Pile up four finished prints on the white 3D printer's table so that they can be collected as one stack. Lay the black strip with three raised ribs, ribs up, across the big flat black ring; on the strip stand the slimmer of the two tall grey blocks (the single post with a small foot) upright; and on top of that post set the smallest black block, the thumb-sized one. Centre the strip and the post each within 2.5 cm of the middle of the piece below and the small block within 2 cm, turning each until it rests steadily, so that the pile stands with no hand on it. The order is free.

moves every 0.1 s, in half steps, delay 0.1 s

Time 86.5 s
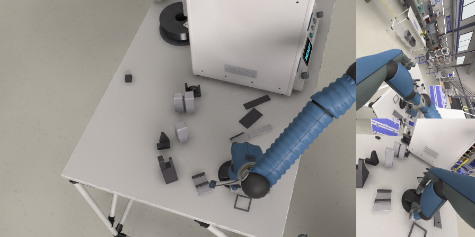C558 R516842400487599505514497599023t530540676i531605678m511572604r481568593e604726414 L530766307469497595588460527154t526517696i537333699m507332700r478331694e599691175

R504492502t500499500i500501500m500500499r500500499
R503490503t500498500i500502500m500500499r500500499
R504488502t500497500i500503500
R504488502t500496502i500504500
R504482502i499504500m500500502r500499502
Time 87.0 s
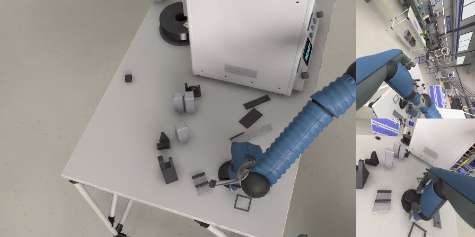C558 R516841400487599505514497599026t529538676i531608679m511572604r481568592e604726414 L530766307469497595588460527154t526517696i537333699m507332700r478331694e599691175

R504476502t500500499m500499508r500498507
R504468502m500498511r500499509
R505462504500498500500t500502499m500499511r500499509
R511454522500494500500t500501500m500500508r500498507
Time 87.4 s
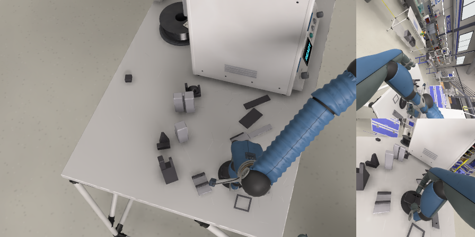C558 R516838400487599505514497599028t530536676i530612679m511570611r481566598e605723415 L530766308469497595588460527154t526517696i537333699m507332700r478331694e599691175

R519452544500490500500r500498505
R528462570501478498500
R536482588499468497500m500500501e534470598
R539494596500460496500
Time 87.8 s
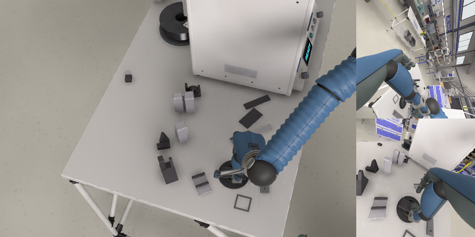C558 R518830406486599504508497600028t530537676i530612679m511570619r481564606e607715423 L530766307470497595588460527154t526517696i537333699m507332700r478331694e599691175

R538498598500458496500
R539498596500458496500
R538498593499460497500
R537500584499464497500
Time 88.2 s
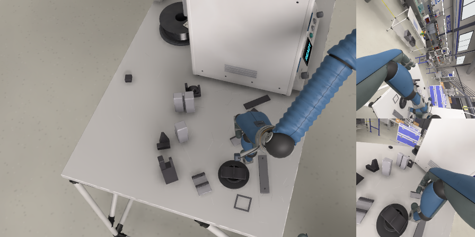C558 R525830423487599501480496598027t530537676i530612679m511570619r481564606e617707444 L530766308470497595588460527154t526517696i537333699m507332700r478331694e599691175

R532502571499468497500
R522506548501476498500
R513512527501484498500
R505512509
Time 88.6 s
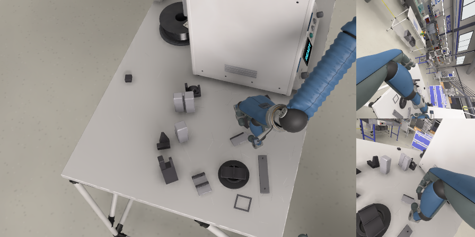C558 R530832437489599498458497590027t530537676i530612679m511570619r481564606e629703460 L530766308469497595588460527154t526517696i537333699m507332700r478331694e600691174

R503506503
hold
hold
hold
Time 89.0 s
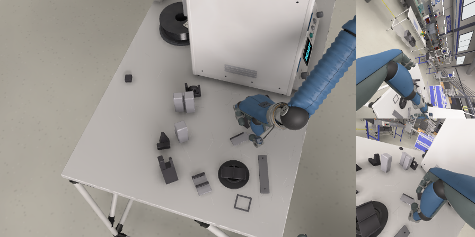C558 R530833437489599498456497590027t530537676i530612679m511570619r481564606e629704460 L529766307469497595588460527154t526517696i537333699m507332700r478331694e600691175

R500510504
R498524506
R493542508
R492546510
